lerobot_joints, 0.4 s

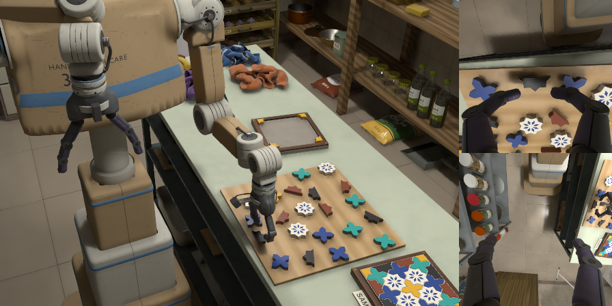R joints 130 -3 -110 72 -84 44 70, 401 -84 1239, 0 0 -100, 0 100 0, 126, tips 0 -74 146, 0 74 147. L joints 5 0 5 95 -2 -99 -7, 344 309 837, 0 0 -100, -100 6 0, 45, tips 0 31 130, 0 -31 131. Torso joints 632. Base. Camera 1271 -207 1843, -74 34 -58, 41 91 0
{"right_j1.pos": 129.8, "right_j2.pos": -2.7, "right_j3.pos": -110.0, "right_j4.pos": 72.2, "right_j5.pos": -83.5, "right_j6.pos": 44.0, "right_j7.pos": 70.1, "right_grip.pos": 100, "right_thumb_x.pos": 0.0, "right_thumb_y.pos": -74.4, "right_thumb_z.pos": 146.1, "right_index_x.pos": 0.0, "right_index_y.pos": 73.6, "right_index_z.pos": 146.7, "left_j1.pos": 4.7, "left_j2.pos": 0.3, "left_j3.pos": 5.4, "left_j4.pos": 95.0, "left_j5.pos": -2.3, "left_j6.pos": -99.4, "left_j7.pos": -6.6, "left_grip.pos": 36, "left_thumb_x.pos": 0.0, "left_thumb_y.pos": 31.4, "left_thumb_z.pos": 129.9, "left_index_x.pos": 0.0, "left_index_y.pos": -30.6, "left_index_z.pos": 130.9, "t1.pos": 632.0, "forward.pos": 0.0, "left.pos": 0.0, "turn_left.pos": 0.0}

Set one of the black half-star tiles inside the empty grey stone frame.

{"right_j1.pos": 129.8, "right_j2.pos": -2.7, "right_j3.pos": -110.0, "right_j4.pos": 72.1, "right_j5.pos": -83.5, "right_j6.pos": 44.0, "right_j7.pos": 70.1, "right_grip.pos": 100, "right_thumb_x.pos": 0.0, "right_thumb_y.pos": -74.4, "right_thumb_z.pos": 146.1, "right_index_x.pos": 0.0, "right_index_y.pos": 73.6, "right_index_z.pos": 146.7, "left_j1.pos": 4.8, "left_j2.pos": 0.1, "left_j3.pos": 5.4, "left_j4.pos": 93.1, "left_j5.pos": -2.2, "left_j6.pos": -97.3, "left_j7.pos": -6.6, "left_grip.pos": 36, "left_thumb_x.pos": 0.0, "left_thumb_y.pos": 31.6, "left_thumb_z.pos": 130.1, "left_index_x.pos": 0.0, "left_index_y.pos": -30.0, "left_index_z.pos": 130.8, "t1.pos": 632.0, "forward.pos": 0.0, "left.pos": 0.1, "turn_left.pos": 0.0}
